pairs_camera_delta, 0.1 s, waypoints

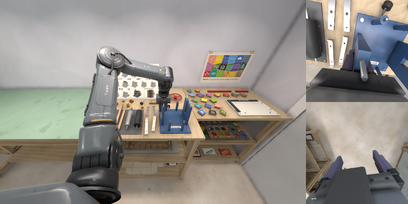R 298 504 -104, 0 80 59, 12 59 -80, 94. L 68 54 763, -1 80 60, 100 0 1, 25. Base. Head 83 36. Camera 603, 0 -80 -59

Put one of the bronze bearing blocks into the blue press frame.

R: position x=+0 y=+0 z=+0 | L: position x=+0 y=+1 z=+1 rotation rx=-0.1 ry=-0.4 rz=-0.7 grip=+10 | base forward=+0 left=+0 turn_left=+0.0 | head pan=-0.1 tilt=+0.0
